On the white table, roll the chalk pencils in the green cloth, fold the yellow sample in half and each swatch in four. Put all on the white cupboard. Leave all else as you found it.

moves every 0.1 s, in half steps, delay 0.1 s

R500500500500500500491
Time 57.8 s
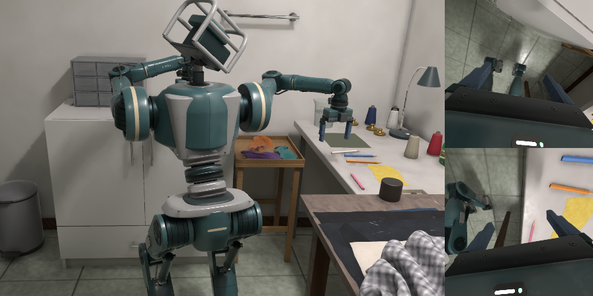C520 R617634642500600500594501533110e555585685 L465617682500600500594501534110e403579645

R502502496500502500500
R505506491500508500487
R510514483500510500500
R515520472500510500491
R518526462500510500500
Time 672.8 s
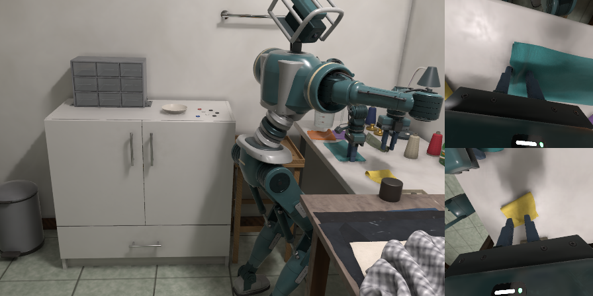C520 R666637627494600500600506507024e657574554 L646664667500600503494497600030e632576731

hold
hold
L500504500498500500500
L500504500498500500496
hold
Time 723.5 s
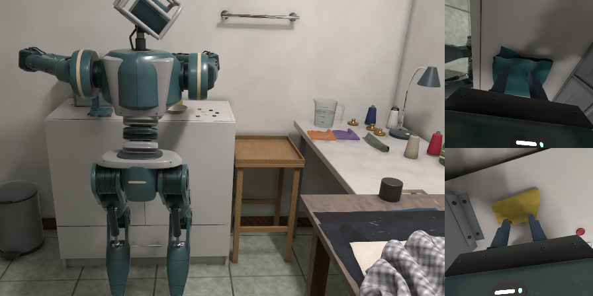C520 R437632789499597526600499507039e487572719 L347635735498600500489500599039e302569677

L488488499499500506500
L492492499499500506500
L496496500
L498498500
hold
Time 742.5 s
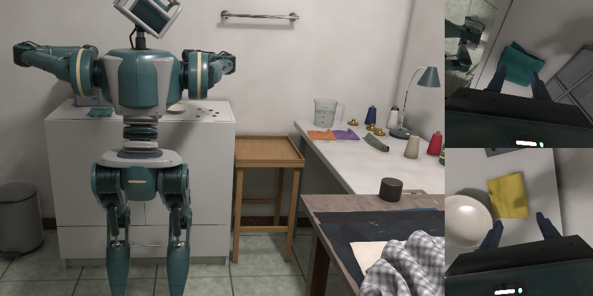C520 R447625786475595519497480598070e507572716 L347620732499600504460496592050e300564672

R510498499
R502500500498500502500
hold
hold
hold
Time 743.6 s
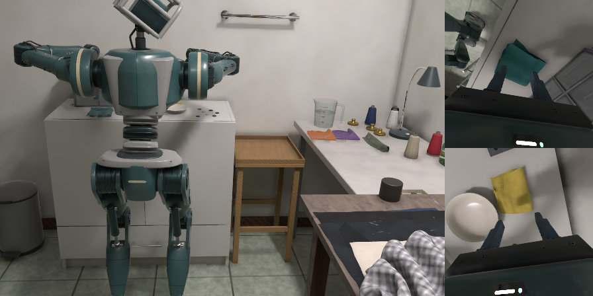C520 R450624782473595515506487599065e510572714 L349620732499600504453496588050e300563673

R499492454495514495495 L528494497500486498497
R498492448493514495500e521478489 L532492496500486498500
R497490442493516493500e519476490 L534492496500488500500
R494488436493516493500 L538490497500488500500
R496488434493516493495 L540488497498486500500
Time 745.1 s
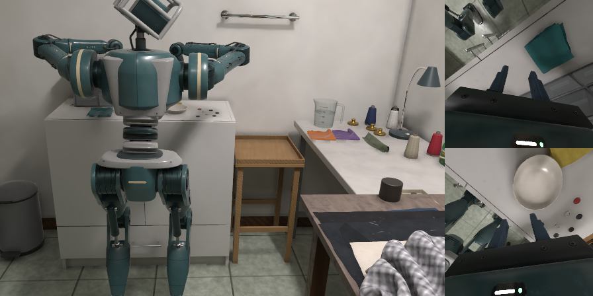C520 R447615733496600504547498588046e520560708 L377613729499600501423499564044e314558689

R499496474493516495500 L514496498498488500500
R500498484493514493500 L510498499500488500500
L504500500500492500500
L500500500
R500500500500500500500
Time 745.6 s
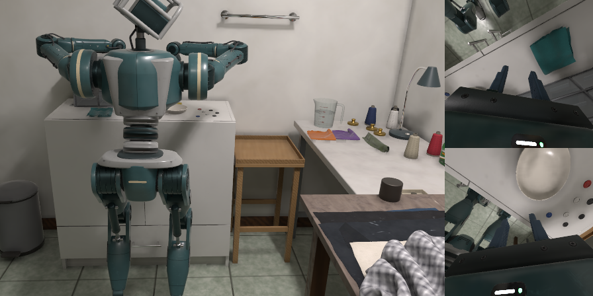C520 R446614728501600500557500582043e518559709 L380612729499600500418499557044e316557691

hold
hold
B500498495
B501493486
B502488476
L504500500500500500500 B503484467
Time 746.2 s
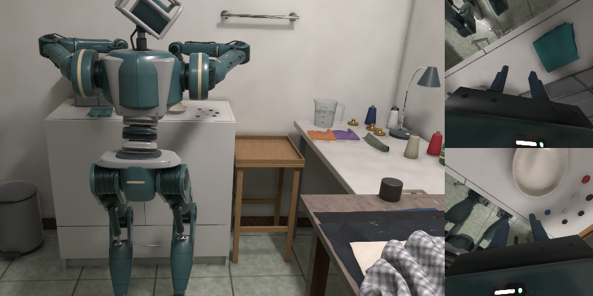C520 R451614728501600500559499581043e521559707 L384612730499600500419499559044e318557693

R502500500 L502500500 B503480459
B503476451
B504472443
B504469437
B504467432
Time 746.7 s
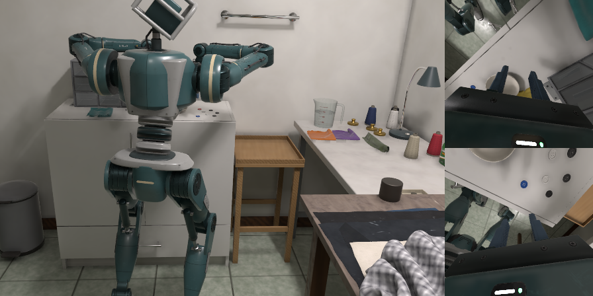C520 R482614724501600500573500568043e545559692 L417612738499600500432499573044e343557712

B504465428
B504464425
B504463424
B504463424
B505463425
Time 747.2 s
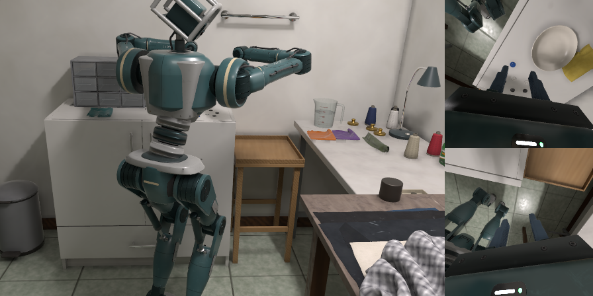C520 R527614706500600500589500545043e578559659 L468612738499600500455499589044e389557733

B505465428
B504467431
B503469436
B503472442
B504475449
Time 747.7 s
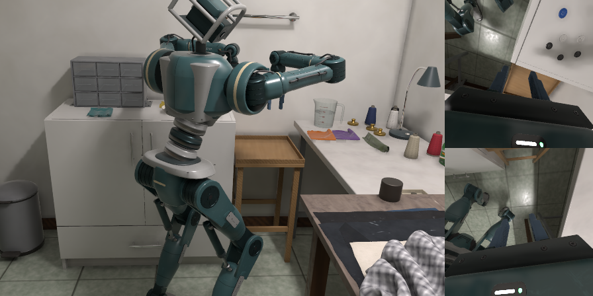C520 R563614679500600500598500520043e600559618 L515612724499600501480499598044e438557741

B503479456
B503483465
B502487474
B501492483
B501497493
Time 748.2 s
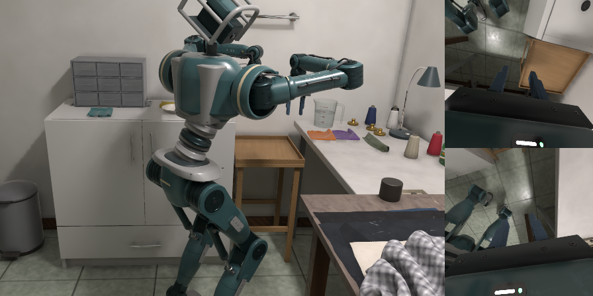C520 R579614660500600500600500506043e608559593 L538612713499600501494499600044e467557740

B505498499
B513496501
B524493500
B534489500
B543486500
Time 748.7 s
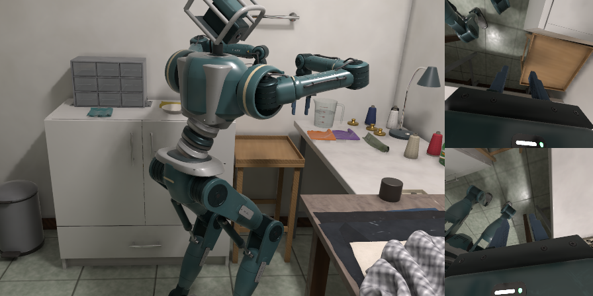C520 R586614663501600500600499506043e613559594 L545612715500600501494499600044e474557742

B549484500
B555482500
B560481500
B562480500
B563480500
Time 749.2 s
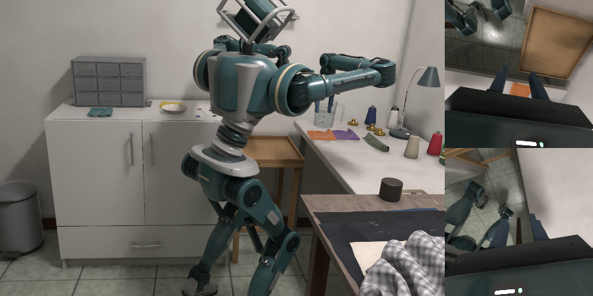C520 R614614675500600500600500506043e640559605 L574612728500600501494499600044e501557753

B562480501
B560481501
B555482500
B550484500
B543486500
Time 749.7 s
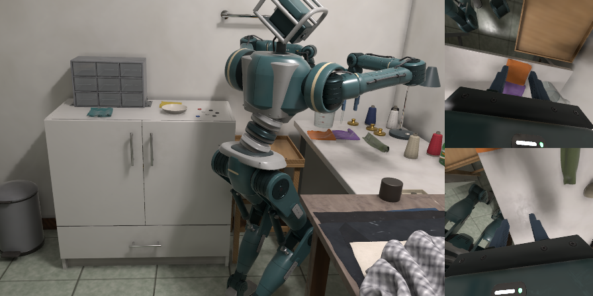C520 R646614689500600500600500506043e672559619 L605612742499600501494499600044e533557767

B534489500
B525492500
B515495500
hold
hold
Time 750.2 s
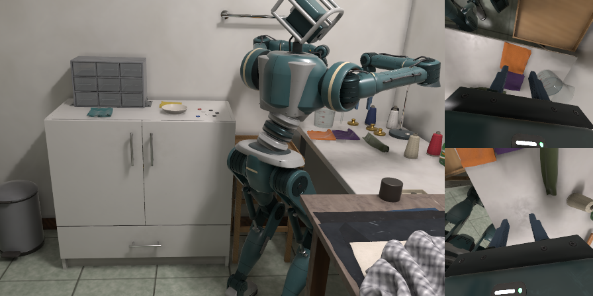C520 R661614695500600500600500506043e689559627 L620612748499600501494499600044e550557775

hold
hold
hold
hold
L500502500
L504508502
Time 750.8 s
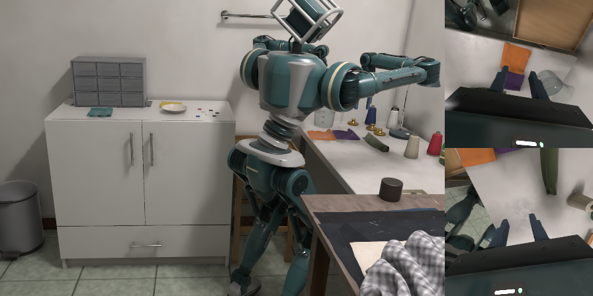C520 R660614695500600500600500506043e689559626 L619612747500600501494499600044e550557774

L509518505500502500500
L515534508
L520548512
L526556515500502500500
L528562515
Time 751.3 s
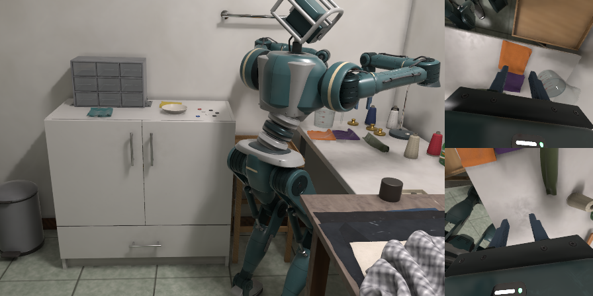C520 R660614695500600500600500506043e689559626 L622619749499600501495499600044e553560775

L528566517
L528564517
L526558515500502498500
L524550511
L517536508502502500500
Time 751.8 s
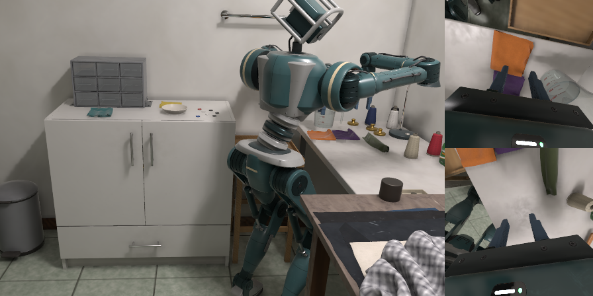C520 R660614695500600500600500506043e689559626 L630636754499600500496500600044e560569774

L511524505
L504512503
hold
hold
hold
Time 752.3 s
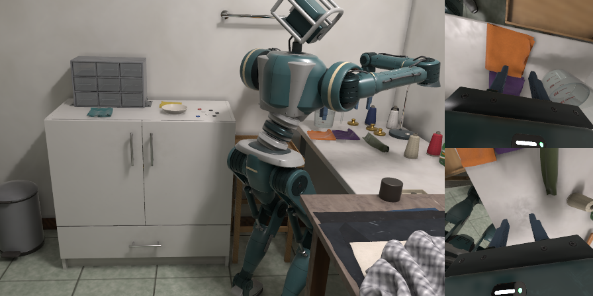C520 R660614695500600500600500506043e689559626 L632642755499600501497499600044e562572773

hold
L496514502498500500500
L491528505496502498500
L487540508494502499500e489514505
L487544508
L491538505496500500500
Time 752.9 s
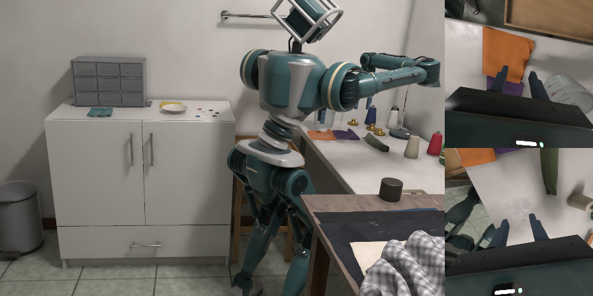C520 R660614695500600500600500506043e689559626 L630649756500600498498502600044e561574774

L496532502
L500526502
L500524500500502500500
L498518500
L500512502498502498500
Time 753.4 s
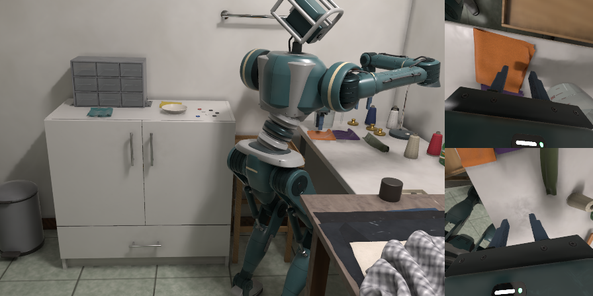C520 R660614695500600500600500506043e689559626 L629657757499600496499504600044e561578774

hold
hold
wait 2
L500506498
L500512498
L500516500
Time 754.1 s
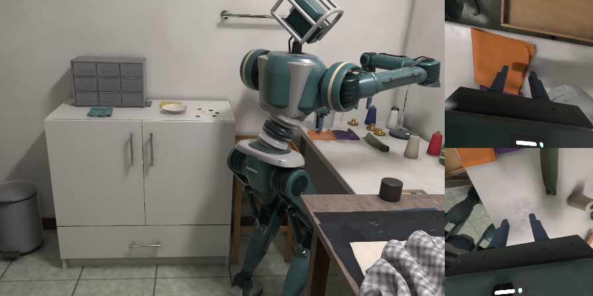C520 R660614695500600500600500506043e689559626 L630658757500600496499504600044e560579774

L500516500
L500516500
L500514500
L500510500
L500508500
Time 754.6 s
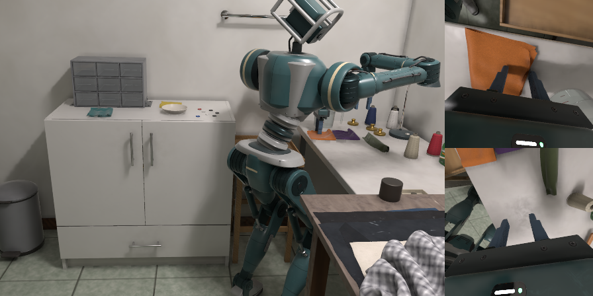C520 R660614695500600500600500506043e689559626 L630663757500600495499505600044e561582773

hold
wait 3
L498502500500500500496
hold
L500502500500500500492
L500502500
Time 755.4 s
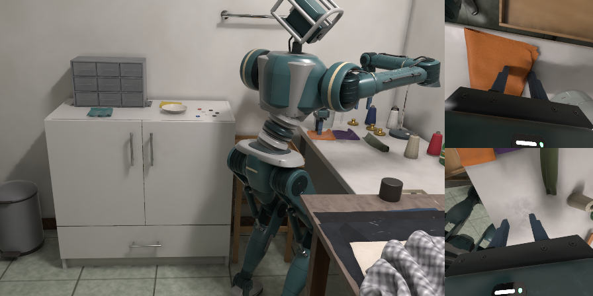C520 R660614695500600500600500506043e689559626 L629663757500600496499504600040e561582773

hold
hold
L500502500500500500496
hold
hold
hold
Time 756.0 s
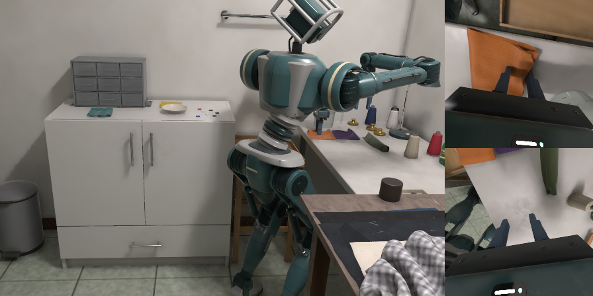C520 R660614695500600500600500506043e689559626 L629663757500600495499505600032e561582773

L500502502500498500495
hold
hold
hold
L500502500500500500496
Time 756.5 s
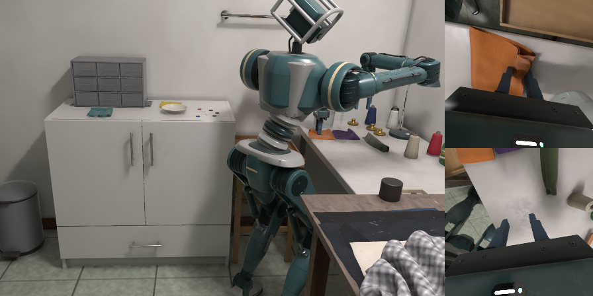C520 R660614695500600500600500506043e689559626 L629663757500600495499505600028e561582773

hold
hold
hold
L500502500502500500496
hold
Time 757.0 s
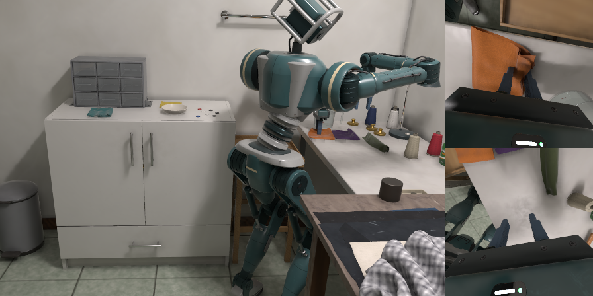C520 R660614695500600500600500506043e689559626 L630663757500600495499505600020e561582773

L500504502
hold
L500504500500500502495
hold
L498504502500500500500
hold
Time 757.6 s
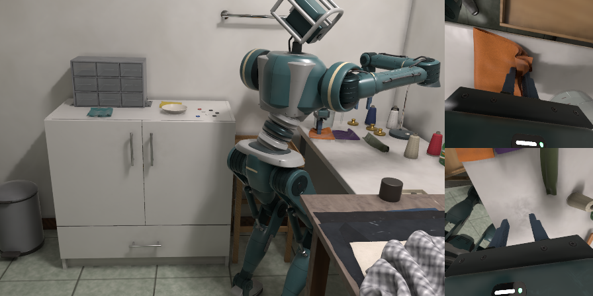C520 R660614695500600500600500506043e689559626 L630663757500600496499504600016e561582773

L500504502500500500496
hold
hold
hold
L500504500500500500495
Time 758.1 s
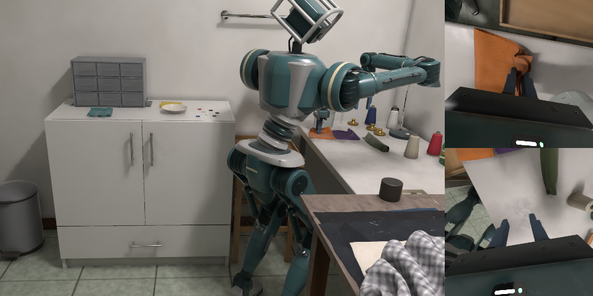C520 R660614695500600500600500506043e689559626 L630663757500600495499505600013e561582773

hold
L498504500500500500497
hold
L498508500500500500497
hold
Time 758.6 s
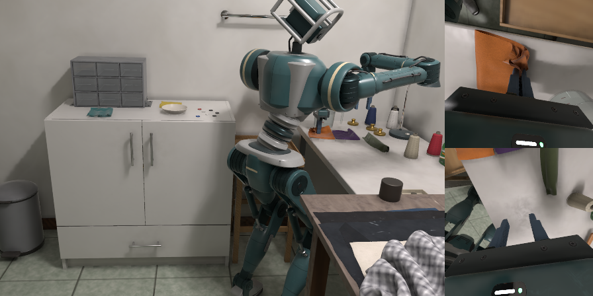C520 R660614695500600500600500506043e689559626 L630663757500600495499505600003e561582773

hold
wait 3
L500498500502500502500
L500492500
L502482498
L500476496
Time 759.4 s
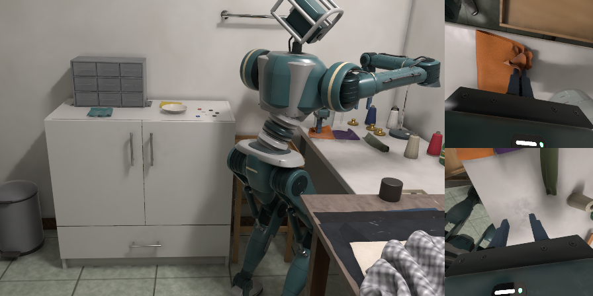C520 R660614695500600500600500506043e689559626 L629662757500600496499504600003e561581773

L499474494
L501474494502500500500
L501478494
L501484494
hold
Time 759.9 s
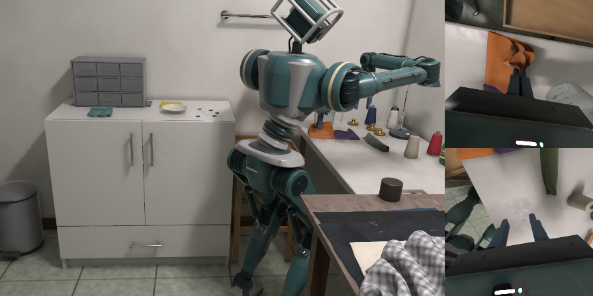C520 R660614695500600500600500506043e689559626 L629656755500600497499503600003e561578774

hold
L500500500
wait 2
L500494496
L501486492502500500500
L501478488
L500472484
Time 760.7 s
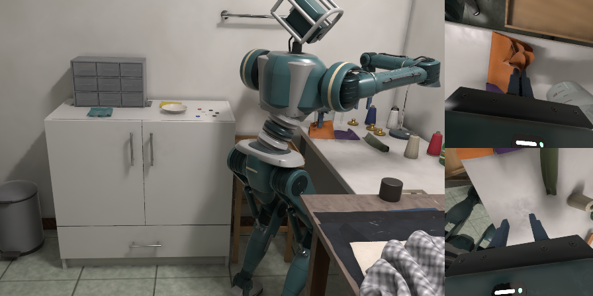C520 R660614695500600500600500506043e689559626 L630653754500600498499502600003e561577774

L500468484
L500464486502500502500
L501462488
L501460490e498476500
L499456492500500500500e496474500
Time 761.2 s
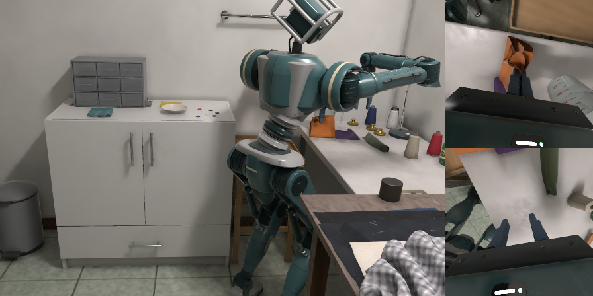C520 R660614695500600500600500506043e689559626 L630644750499600499499501600003e561573774

L497454494502500500500e494474501
L495456493e498474498
L497460494e498478498
L498470496
L498480498
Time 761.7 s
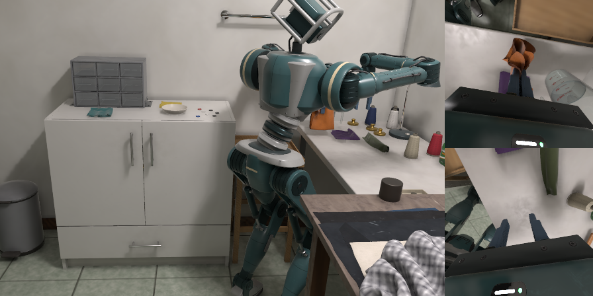C520 R660614695500600500600500506043e689559626 L629632748500600500499500600003e560566774

L498490500502500500500
hold
hold
hold
hold
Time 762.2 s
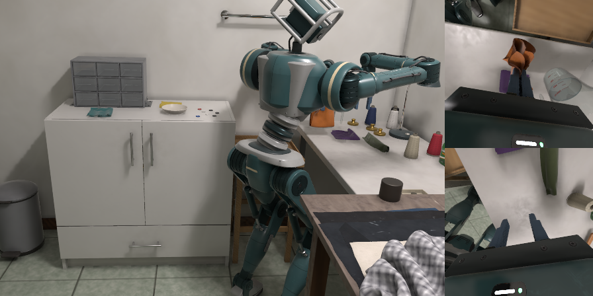C520 R660614695500600500600500506043e689559626 L629630748500600501499499600003e560564774

hold
L500502498
hold
hold
hold
R500502502 L494494503500498500500
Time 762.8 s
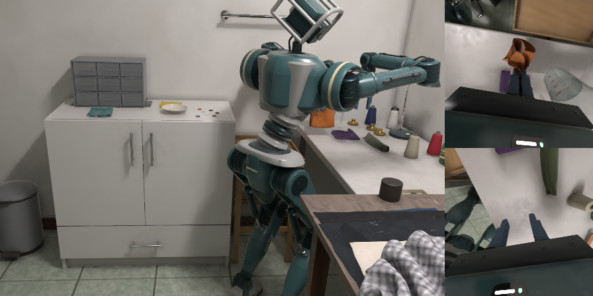C520 R660614695500600500600500506043e689559626 L629630748500600501499499600003e560565774

R500502504 L488486503500496500500
R499504508 L479474507500494500500
R497506512 L471466508500494500500
R498508516 L465460508500494500500
R498508518 L461460511500494502500
